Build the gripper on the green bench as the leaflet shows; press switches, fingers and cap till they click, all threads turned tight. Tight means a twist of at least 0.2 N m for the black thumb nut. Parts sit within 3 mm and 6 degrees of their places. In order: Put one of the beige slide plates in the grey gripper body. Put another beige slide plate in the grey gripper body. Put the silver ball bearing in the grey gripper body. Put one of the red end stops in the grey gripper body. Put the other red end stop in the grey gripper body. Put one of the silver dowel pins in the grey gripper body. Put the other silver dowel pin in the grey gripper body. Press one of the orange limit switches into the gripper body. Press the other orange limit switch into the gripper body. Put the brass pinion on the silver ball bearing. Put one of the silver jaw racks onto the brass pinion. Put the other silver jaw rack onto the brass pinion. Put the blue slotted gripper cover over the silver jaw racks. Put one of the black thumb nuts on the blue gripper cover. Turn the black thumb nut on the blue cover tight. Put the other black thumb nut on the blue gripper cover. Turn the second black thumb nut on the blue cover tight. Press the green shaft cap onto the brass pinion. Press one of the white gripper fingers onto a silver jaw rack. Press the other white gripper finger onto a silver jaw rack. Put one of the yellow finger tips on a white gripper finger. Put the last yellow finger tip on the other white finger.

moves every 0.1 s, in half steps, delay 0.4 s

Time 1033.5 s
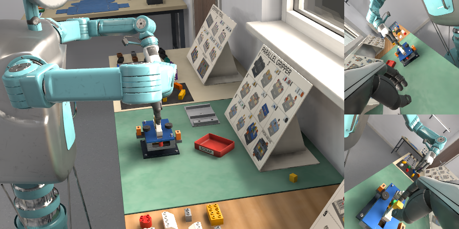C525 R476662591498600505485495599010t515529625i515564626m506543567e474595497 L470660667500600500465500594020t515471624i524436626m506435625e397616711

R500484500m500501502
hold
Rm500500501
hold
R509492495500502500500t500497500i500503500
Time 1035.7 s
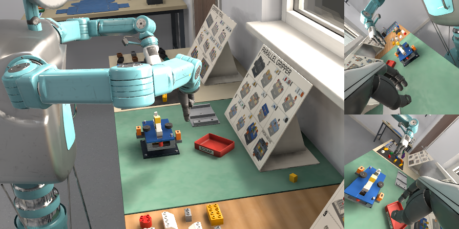C525 R500653578500600506512494599014t515526625i515567626m506544574e471593488 L470660667500600500465500594020t515471624i524436625m506435625e397616711

R501500476500506500500 L517500482500506500500 B500500513
R500500472500506500500 L519500478500506500500 B500500515
R500500470500506500500 L522500475500508500500 B500500516
R501500466498508500500 L524500473500508500500 B500500518
R501500462498508500500 L526500471500508500500 B500500520
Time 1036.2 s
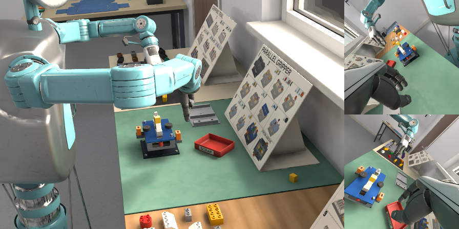C525 R500654578500600506512494599014t515526625i515567626m506544574e472593487 L470660667500600500465500594020t515471624i524436626m506435625e397618710

R499500460500508502500e482494469 L528500469500508500500 B500500521
R499500460500510502500 L531500468500510500500 B500500522
R501500460500510500500 L531500468500510500500 B500500522
R502502458500510500500 L529500465500508498500 B500500522
R500500458500510500500 L529500465500508498500 B500500522
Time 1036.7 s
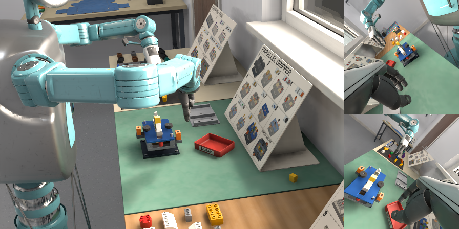C525 R500654578500600505512495599014t515526625i515567626m506544574e474592486 L470660667500600500465500594020t515471624i524436626m506435625e397622708

R500498458500508500500 L529500467500510500500 B500500522
R499500460500508500500 L528500469500510500500 B500500521
R501500464500508500500 L526500471500508500500 B500500520
R501500466500508500500 L524500473500508500500 B500500519
R500500468500508500500 L524500475500506500500 B500500517
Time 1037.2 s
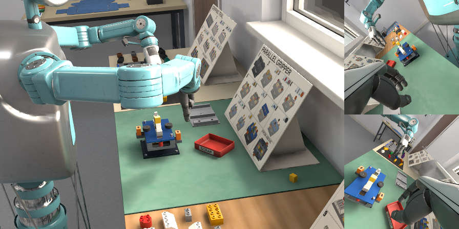C525 R500653578500600506512495599014t515526625i515567626m506544574e476592485 L470660667500600500465500594020t515471624i524436626m506435625e397624706

R500502470500506500500 L521500477500506500500 B500500515
R501500476498504500500 L517500480500506500500 B500500513
R501500480498504500500 L514500484 B500500511
R500500484500504500500 L511500489500504500500 B500500508
R499500490 L507498493 B500500505
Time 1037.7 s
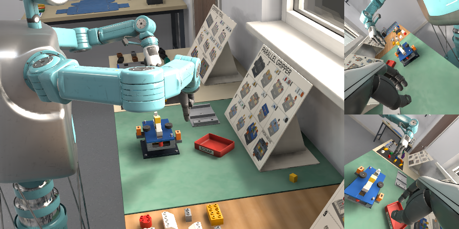C525 R500654578500600506512494599014t515526625i515567626m506544574e477594485 L470660667500600500465500594020t515471624i524436626m506435625e397625703

R501500494500502502500 L505500495 B500500503
hold
R500500500500500500500 L500500500
hold
hold
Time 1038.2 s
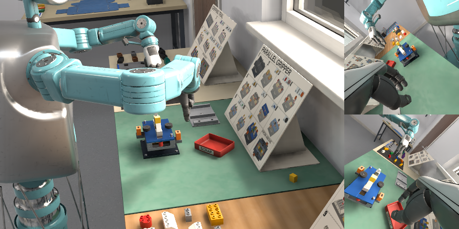C525 R500654578500600505512495599014t515526625i515567626m506544574e477595485 L470660667500600500465500594020t515471624i524436626m506435625e397625702

hold
R524500499500510500500
R551498497500520500500
R570500491500528500500
R579502482500532500500
R582502473500536498500
R581504464500536498500
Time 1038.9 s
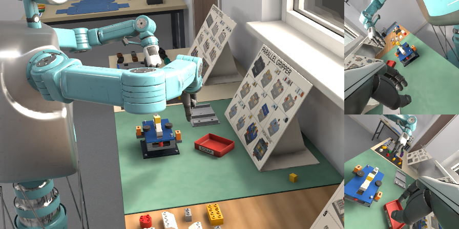C525 R505653578500600505519495598014t515526625i515567626m506544574e478595485 L470660667500600500465500594020t515471624i524436626m506435625e397625702

R579508454500536498500e497498496
R578510444498538498500e495498493
R575514433498536498500e491502489
R571520425500534500500
R569522422500532500500
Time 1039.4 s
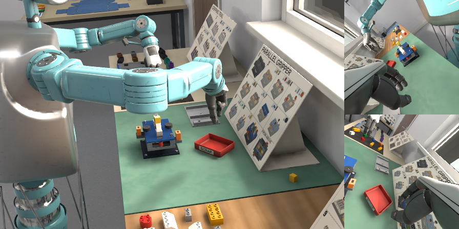C525 R526655570502600505549495587014t515526625i515567626m506544574e478595486 L470660667500600500465500594020t515471624i524436626m506435625e397625702

R571526425498528498500
R574532429498524498500
R575538437500520500500
R581544452500514500500
R585552467498510498500
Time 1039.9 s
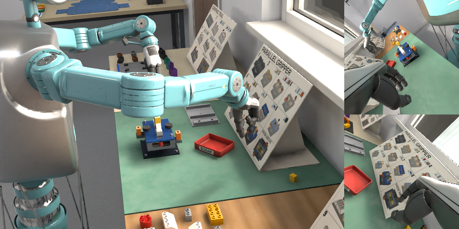C525 R546660551503600504573495568014t515526625i515567626m506544574e476597484 L470660667500600500465500594020t515471624i524436626m506435625e397625702

R581560482
R569564495500502498500
R546560502500502498500
R524548503
R510526503
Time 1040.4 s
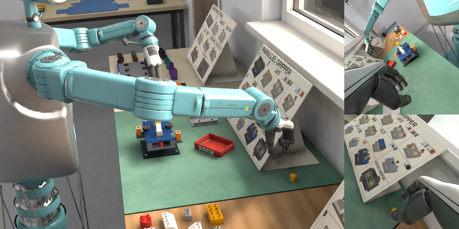C525 R567672539504600503581495559014t515526625i515567626m506544574e484605495 L470660667500600500465500594020t515471624i524436626m506435625e397625702

hold
hold
R500500500
R500502500
R498516500
